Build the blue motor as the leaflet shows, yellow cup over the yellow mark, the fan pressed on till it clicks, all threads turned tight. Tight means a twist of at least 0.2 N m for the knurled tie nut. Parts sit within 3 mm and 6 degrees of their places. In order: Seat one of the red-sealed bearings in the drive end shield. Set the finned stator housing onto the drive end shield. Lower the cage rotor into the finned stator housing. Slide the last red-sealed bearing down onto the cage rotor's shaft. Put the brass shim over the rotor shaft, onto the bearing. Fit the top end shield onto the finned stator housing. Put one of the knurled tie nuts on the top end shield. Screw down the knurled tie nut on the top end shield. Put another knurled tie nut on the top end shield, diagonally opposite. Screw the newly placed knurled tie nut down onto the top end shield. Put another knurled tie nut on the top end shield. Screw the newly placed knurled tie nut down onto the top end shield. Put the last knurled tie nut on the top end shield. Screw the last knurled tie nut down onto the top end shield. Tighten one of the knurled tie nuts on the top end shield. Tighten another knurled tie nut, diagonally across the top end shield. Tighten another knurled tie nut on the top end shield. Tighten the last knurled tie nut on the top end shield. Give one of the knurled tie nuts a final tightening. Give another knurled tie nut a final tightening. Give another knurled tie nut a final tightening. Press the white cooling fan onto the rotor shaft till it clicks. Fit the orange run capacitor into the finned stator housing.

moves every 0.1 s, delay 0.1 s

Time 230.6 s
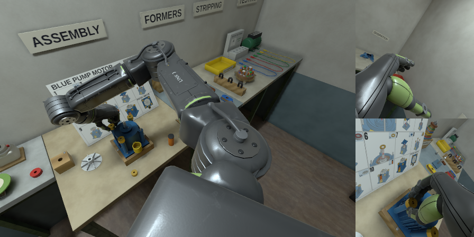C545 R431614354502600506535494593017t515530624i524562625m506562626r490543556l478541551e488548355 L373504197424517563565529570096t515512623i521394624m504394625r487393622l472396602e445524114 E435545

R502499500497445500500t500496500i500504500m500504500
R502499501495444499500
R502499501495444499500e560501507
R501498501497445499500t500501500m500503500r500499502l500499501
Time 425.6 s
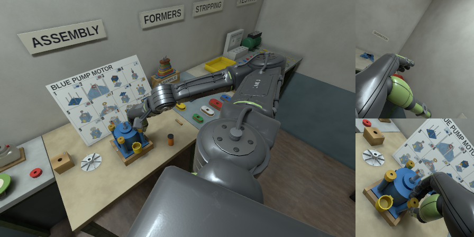C545 R461615351493600504413492549015t509532625i522561625m503563627r490540566l479539559e560553350 L372504197424516563565529570096t515512623i521394624m504394625r487393622l472396602e444524114 E435545

R497499499500519501500
R497499499500518500500
R498499499500511500500
R498499499500504500500
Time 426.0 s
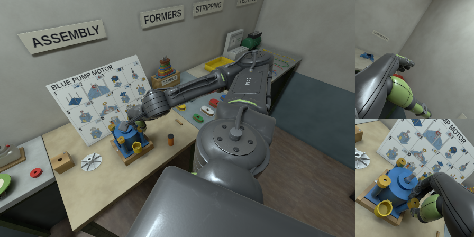C545 R460615351494600506429492570014t505533624i522559624m503564628r490540566l479539559e553553354 L372504197424516563565529570096t515512623i521394624m504394625r487393622l472396602e445524114 E435545

hold
hold
R498499500500508501500
R498498500500515501500
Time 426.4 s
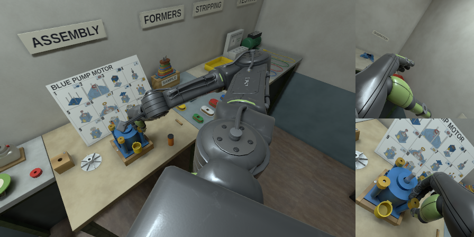C545 R460615351494600506430492571013t505533624i523559624m503564628r490540566l479539559e552553354 L372504197424516563565529570096t515512623i521394624m504394625r487393622l472396602e444524114 E435545

R498498500500511500500
hold
Rt515526490m501485495
hold
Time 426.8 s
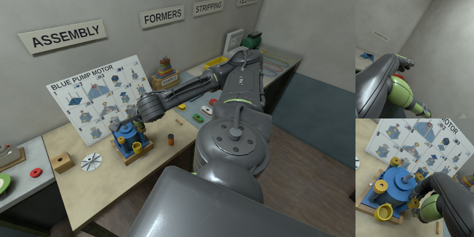C545 R460615351495600506440492579013t503533623i523558624m503564628r490540566l479539559e548554356 L372504197424516563565529570096t515512623i521394624m504394625r487393622l472396602e445524114 E435545

Rt520524491m501484495
Rt526523492i498489496
Rt526523492
Rm502485495
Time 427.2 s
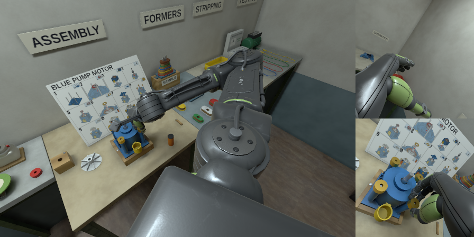C545 R460615351495600506439492579013t514532625i523558624m501563629r490540566l479539559e548554356 L372504197424516563565529570096t515512623i521394624m504394625r487393622l472396602e444524114 E435545

R500499500500501500500t508513494i499492497m502487497
R502499497t501507495i499493496m502488496
Rt495507496m502488496
Rt492508496i499494497m502488496
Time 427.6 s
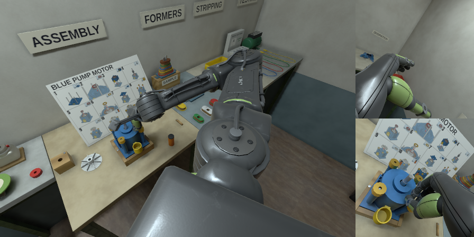C545 R460615352494600507440491580000t530550617i522554623m501558629r490540566l479539559e548553355 L372504197424517563565529570096t515512623i521394624m504394625r487393622l472396602e445524113 E435545

Ri499492497m503485495
Rt493506497
Rm503484494
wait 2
R503499495t490482507i502508502m503496495
R504497495t489472507i502516502m505518494
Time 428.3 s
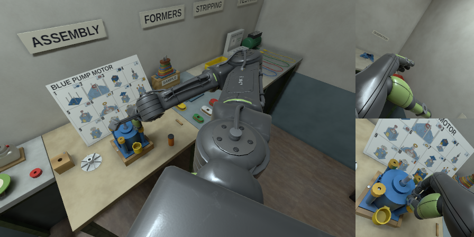C545 R460614352494600507440491580000t528551617i521555623m501556630r490540566l479539559e548553355 L372504197424517563565529570096t515512623i521394624m504394625r487393622l472396602e445524113 E435545

R504494496t489473506i502515502m506522493
R506493497t487472505m505519493
R505492501t489482502m502505499
R503492502t497496501i501500500m499496502
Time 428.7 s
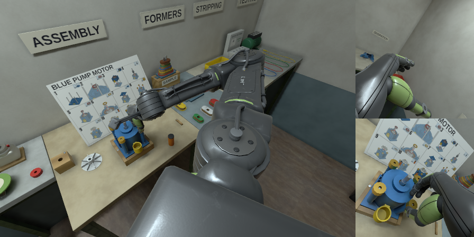C545 R461612352495600507440491580033t517525624i523570625m507575623r490540566l479539559e550553356 L372504197424516563565529570096t515512623i521394624m504394625r487393622l472396602e445524114 E435545

R502493502501500500500t501503500m498494503
R501495501m499496502
hold
Ri499500500
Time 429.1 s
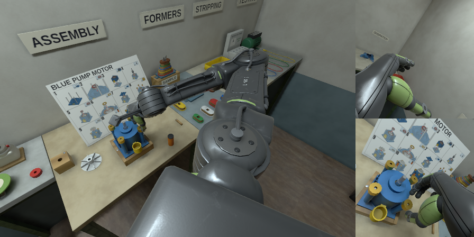C545 R461610352495600508440491580034t514522624i524571625m506571625r490540566l479539559e551553355 L372504197424516563565529570096t515512623i521394624m504394625r487393622l472396602e445524114 E435545

hold
hold
hold
R500492500500499500500t501503500i500498500m500498500
R499485501499496499500t501511498i500494499m500494498r500501498l500501498
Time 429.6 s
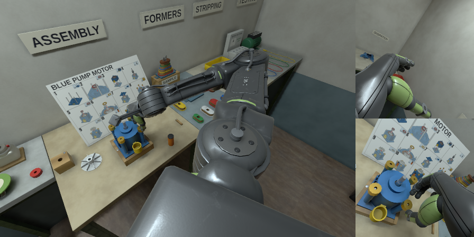C545 R461609352495600507440491580033t515523624i523571625m506571625r490540566l479539559e551553355 L372504197424516563565529570096t515512623i521394624m504394625r487393622l472396602e445524114 E435545

R498481503499487498500t501505499i500497499m500497499r500500499l500501500
R496482505499478498500t500498500i500501500m500501500r499500500l500500501
R495488507500469498500t499494501r500500501e520503488
R493495509500462498500e516505491
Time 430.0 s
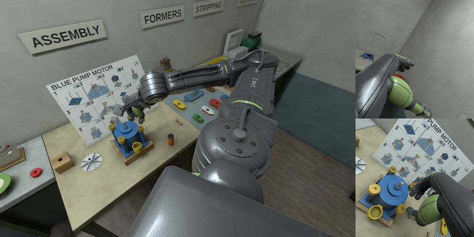C545 R460602354496600505422493563026t516527623i523568625m506568624r490540566l479539559e556553352 L372504197424516563565529570096t515512623i521394624m504394625r487393622l472396602e445524114 E435545

R493499510499461499500
R493499510499462499500
R493499509499463499500
R493499508499462499500
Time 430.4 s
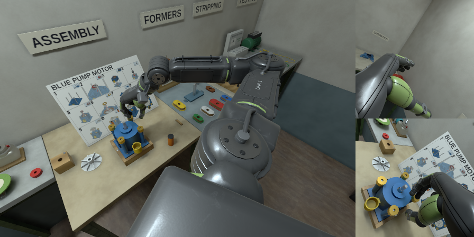C545 R456601358495600502400495505030t515524624i523569625m506570625r490540566l479539560e558554351 L372504197424516563565529570096t515512623i521394624m504394625r487393622l472396602e444524114 E435545

R493500508499461500500
R493500509499458500500
R492499510499455500500
R491498510499453501500
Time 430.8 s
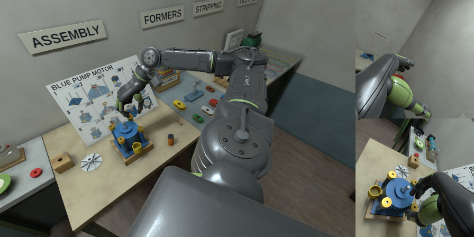C545 R454602362496600499412496453030t515524624i523569625m506570625r490540566l479539560e549552355 L372504197424516563565529570096t515512623i521394624m504394625r487393622l472396602e444524114 E435545

R491499509499454502500
R491500509499455502500e443495510
R492502510499456501500e440495506
R494509508498464501500e448500502
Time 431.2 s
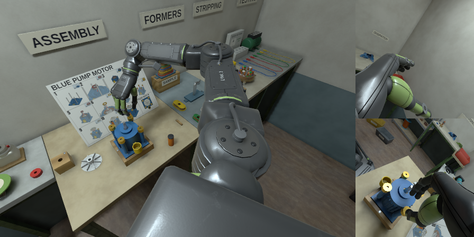C545 R450602366495600495461493408030t515524624i523569625m506570625r490540566l479539560e528551361 L372505197424517563565529570096t515512623i521394624m504394625r487393622l472396602e445524114 E435545

R496519506498474500500
R499524503500485500500
R501524501501494500500
R502517500
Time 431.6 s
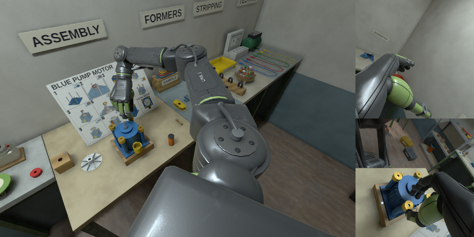C545 R448610368497600492494492401030t515524624i523569625m506570625r490540566l479539560e510552361 L373504197424517563565529570096t515512623i521394624m504394625r487393622l472396602e445524114 E435545

R501510500
R500503499500500500500
R500500499
hold
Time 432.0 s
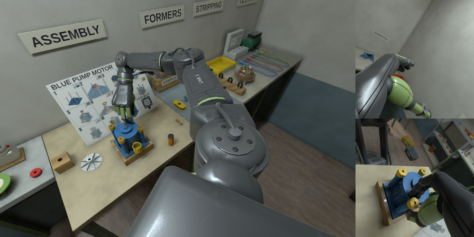C545 R448614368497600492494492401030t515524624i523569625m506570625r490540566l479539560e509554360 L372504197424517563565529570096t515512623i521394624m504394625r487393622l472396602e445524114 E435545

hold
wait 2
R502499499
hold
hold
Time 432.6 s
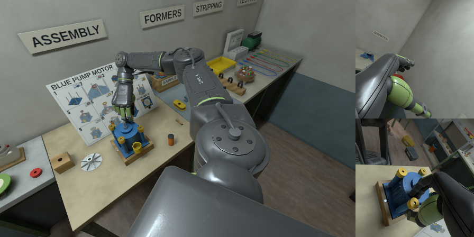C545 R448614368497600492494492400030t515524624i523569625m506570625r490540566l479539560e509554360 L372504197424517563565529570096t515512623i521394624m504394625r487393622l472396602e445524114 E435545

hold
Rt501511501m497487501
R501498500t504527496m498480492
Rm499479490
R501499500t504528491m501478488
